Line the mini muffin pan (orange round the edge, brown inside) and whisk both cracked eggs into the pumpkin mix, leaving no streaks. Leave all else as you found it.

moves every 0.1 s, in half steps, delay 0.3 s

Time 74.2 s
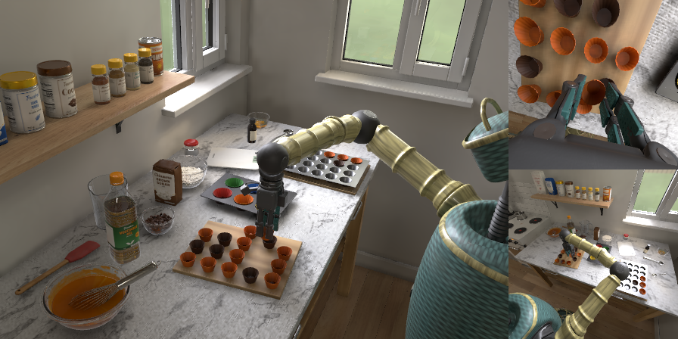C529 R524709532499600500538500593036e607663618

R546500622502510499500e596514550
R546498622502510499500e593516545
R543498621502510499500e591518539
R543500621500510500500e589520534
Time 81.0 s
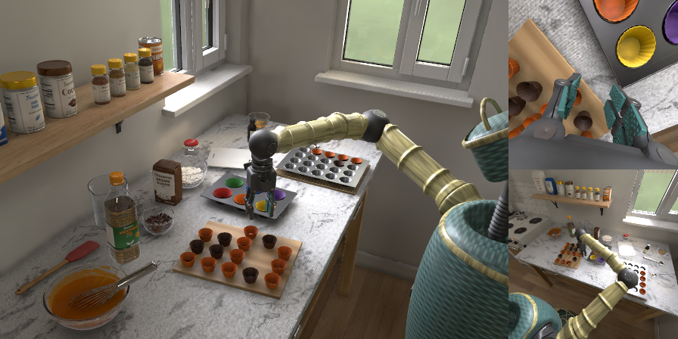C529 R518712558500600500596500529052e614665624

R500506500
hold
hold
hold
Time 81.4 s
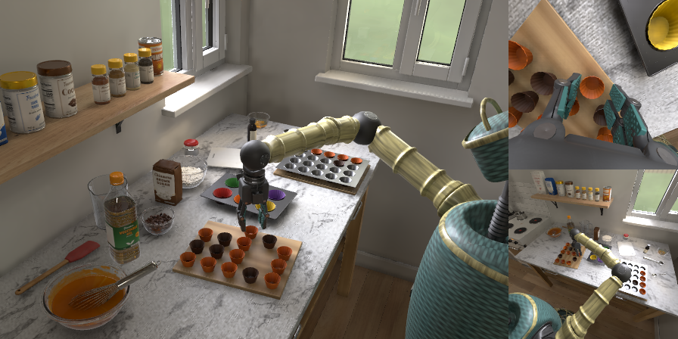C529 R512716547500600501597500525052e607665619

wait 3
R503500501
hold
R500500500
hold
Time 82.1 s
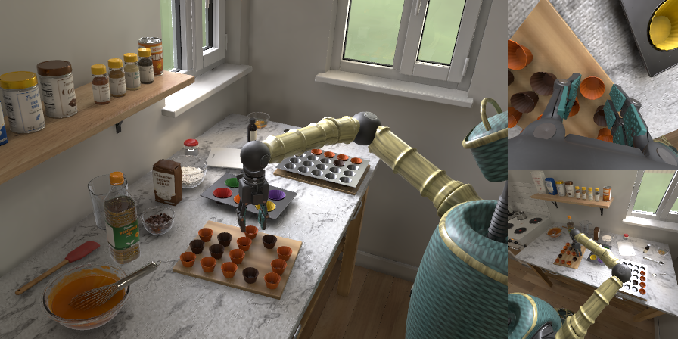C529 R512716546500600500597500526052e607665619

hold
R499514498
R497528497
R497526497
R499514498500500500485
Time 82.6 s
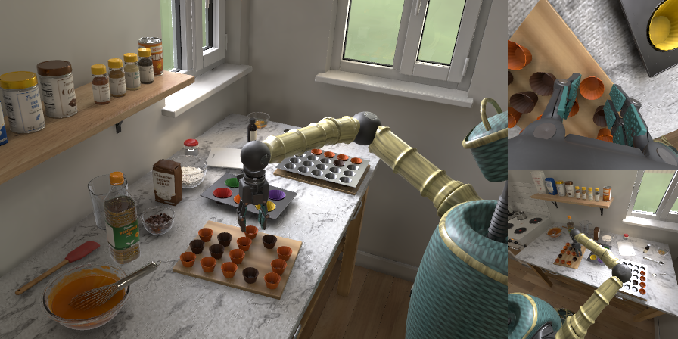C529 R512716547500600500597500525052e608665619

hold
R500502500
hold
R500498500e499510503
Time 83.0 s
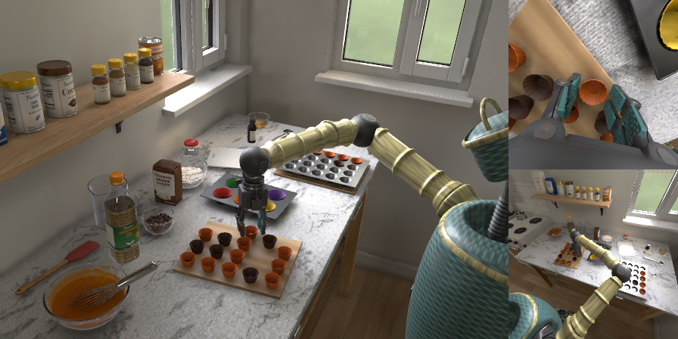C529 R512721546500600500597500525051e607667620

R500476500e500500500
R502452506e506482498
R514440533e529472511
R527448569
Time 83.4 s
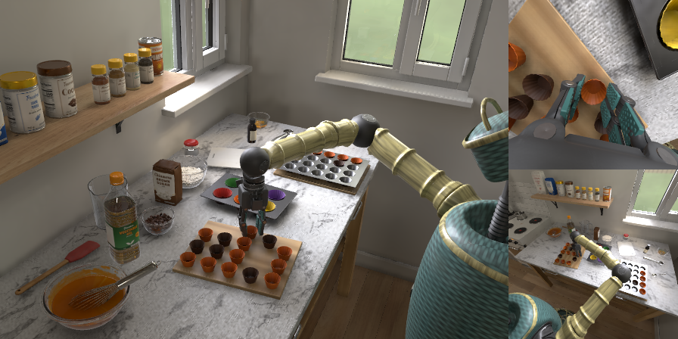C529 R512721546500600500597500525039e607668620

R539468601
R545488614
R547500619
R548502621e582524549
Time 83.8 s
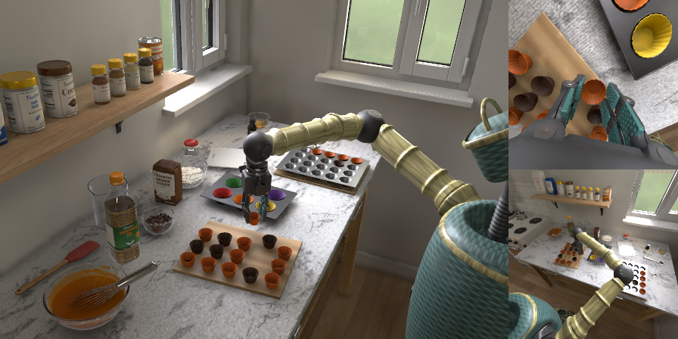C529 R515710554500600500597500525038e613664623

R548500621
R548500621
R547498619
R547498619
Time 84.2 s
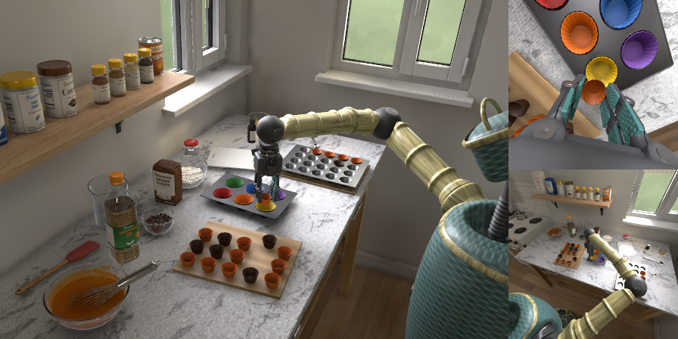C529 R524709580500600500597500526038e631667634

R548498621e572520526
R548500621
R547500619
R547498619
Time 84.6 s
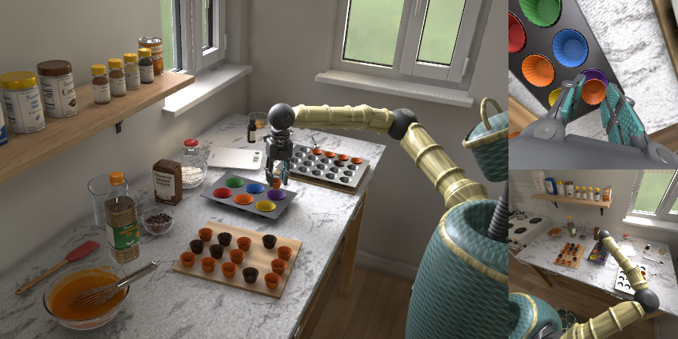C529 R533709603500600500597500526038e648670642

R547498619e553516512
R547500619
R545500620
R547498619
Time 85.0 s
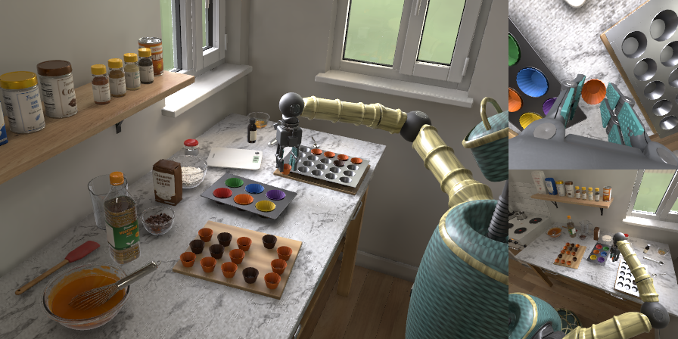C529 R545709633500600499597500526038e663673646

R547498619
R547498619e521508504
R544498618e519512503
R542502613
